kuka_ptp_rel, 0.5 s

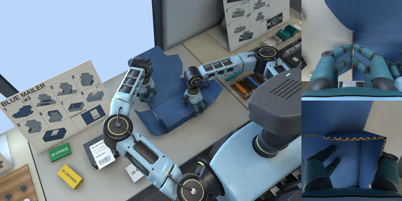R joints 81 28 -92 101 -90 89 73, 397 -61 804, -17 -1 -99, -99 0 17, 67, tips 19 -43 130, 19 41 131, -19 41 131, -19 -37 130. L joints 101 26 -104 76 -76 85 -41, 535 125 881, -5 0 -100, 2 -100 0, 2, tips 19 10 131, 19 -8 131, -19 -9 131, -19 6 132. Torso joints 603. Base. Camera 22 344 1752, 48 -22 -85, -51 -86 -6

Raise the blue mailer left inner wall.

R: GRIP(66.1)
L: PTP_REL {A1 -0.05, A2 0.09, A3 -0.02, A4 0.07, A5 -0.05, A6 -0.04, A7 -0.03}
L: GRIP(0.0)
L: SET_thumb({thumb_x 0.0, thumb_y -4.4, thumb_z -1.6})
L: SET_index({index_x 0.0, index_y 6.1, index_z -2.8})
L: SET_middle({middle_x 0.0, middle_y 4.5, middle_z -2.7})
L: SET_ring({ring_x 0.0, ring_y -4.3, ring_z -3.0})
